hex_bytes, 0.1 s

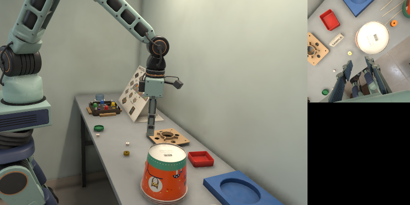R 14 340 776, -1 100 1, -1 1 -100, 49. Base. Camera 543, 2 31 95, 100 -7 0

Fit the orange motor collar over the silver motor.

86A9167FA7FB809795A50800800800
